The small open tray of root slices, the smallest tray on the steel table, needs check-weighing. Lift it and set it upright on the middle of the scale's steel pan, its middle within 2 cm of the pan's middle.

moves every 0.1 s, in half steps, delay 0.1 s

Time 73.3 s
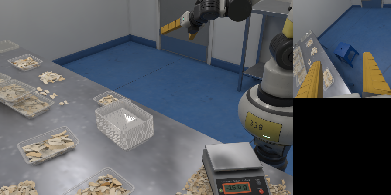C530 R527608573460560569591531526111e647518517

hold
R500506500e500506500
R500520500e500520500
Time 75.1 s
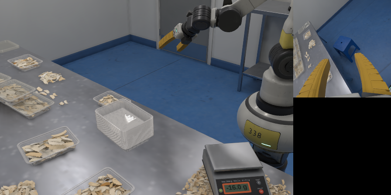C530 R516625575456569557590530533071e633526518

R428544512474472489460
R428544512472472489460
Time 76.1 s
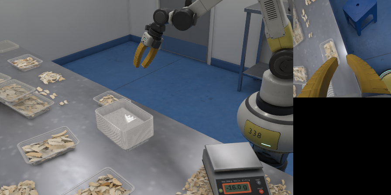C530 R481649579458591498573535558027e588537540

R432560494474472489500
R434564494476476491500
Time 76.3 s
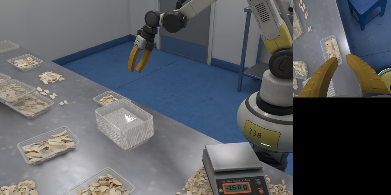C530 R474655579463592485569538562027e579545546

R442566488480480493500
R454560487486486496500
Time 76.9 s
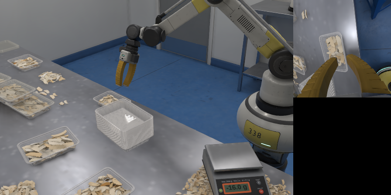C530 R461671575471590469563543565027e564561552

R500500500
hold
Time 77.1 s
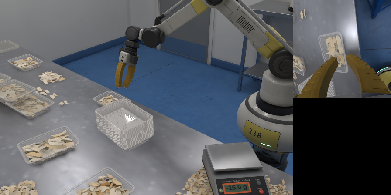C530 R461671575471590469563543565027e564560552

R500504500
R496514498
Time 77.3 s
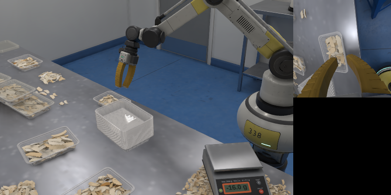C530 R461671575471590469563543565027e564561552

R492528496
R490544494500502500500
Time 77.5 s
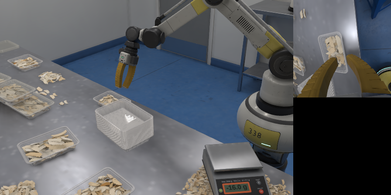C530 R461673575471590469563543565027e563562553

R488550492
R486550490
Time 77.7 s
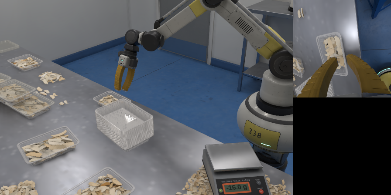C530 R460678574470590469563543565027e560565553

R486542490
R490532490
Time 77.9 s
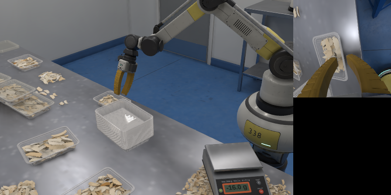C530 R458683573470590469563543565027e558568553

R494522492
hold
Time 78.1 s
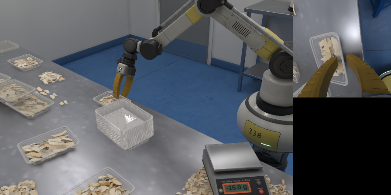C530 R457686572470590469563543565027e557570553

R500502500
hold
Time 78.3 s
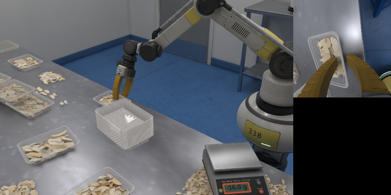C530 R457687572470590469563543565027e557570553

hold
R500500500500500500473
hold
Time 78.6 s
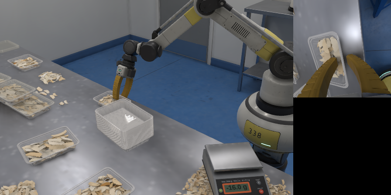C530 R457687572470590469563543565027e557570553

hold
hold
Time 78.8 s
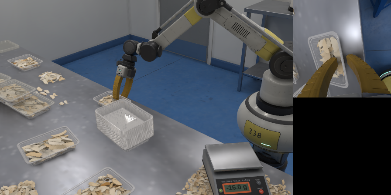C530 R457687572470590469563543565011e557570553

hold
hold
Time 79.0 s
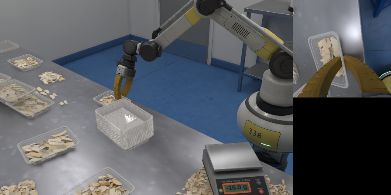C530 R457687572470590469563543565000e557570553

hold
R500492500500500502500
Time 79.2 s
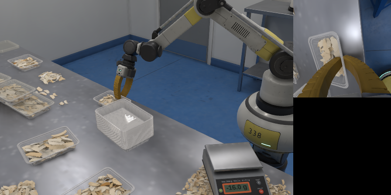C530 R457687572470590469563543565000e557570553

R500480500498500502500
R500464500496500504500
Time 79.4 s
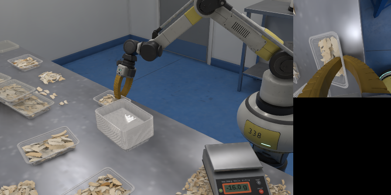C530 R457685572470590469563544564000e558569553

R498452500494500506500
R498438500494500508500
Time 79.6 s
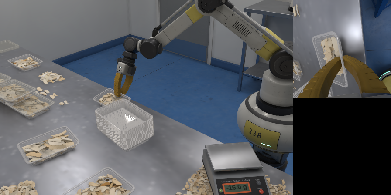C530 R457680572468589467562546564000e559567553

R500430500494500506500
R500432498496500504500
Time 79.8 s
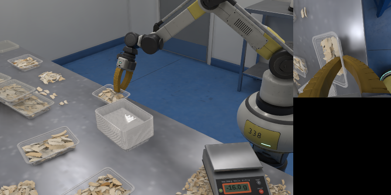C530 R457673572466588465561548563000e562563553

R500438500
R500452500
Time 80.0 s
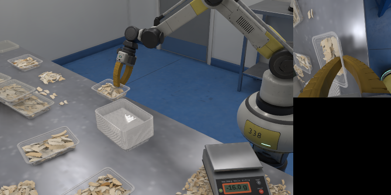C530 R457667572466587465561549562000e564560552

R500464500
R500480500
